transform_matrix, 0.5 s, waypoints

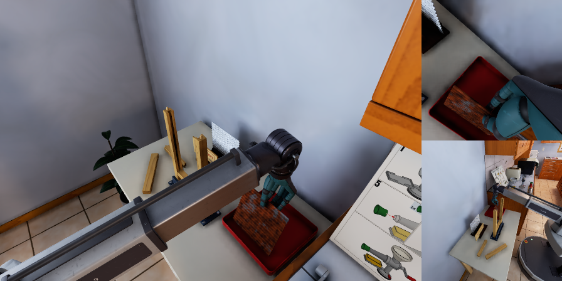R 680 -253 151, -53 13 -84, 81 -22 -54, 2, tips 15 39 122, 21 55 121, 4 57 123, -12 57 119, -27 56 107. Base. Camera 229 -440 798, 57 50 -64, 64 -77 -4
matrix: 0.249 0.811 -0.530 0.680 0.969 -0.215 0.125 -0.253 -0.012 -0.544 -0.839 0.151; gripper: 0.002; thumb: 0.015 0.039 0.122; index: 0.021 0.055 0.121; middle: 0.004 0.057 0.123; ring: -0.012 0.057 0.119; little: -0.027 0.056 0.107
base: 0.000 0.000 0.000

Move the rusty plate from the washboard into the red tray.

matrix: 0.247 0.806 -0.538 0.704 0.969 -0.213 0.126 -0.259 -0.013 -0.553 -0.833 0.113; gripper: 0.000; thumb: 0.015 0.046 0.119; index: 0.021 0.049 0.119; middle: 0.004 0.055 0.122; little: -0.028 0.057 0.108
base: 0.000 0.000 -0.001
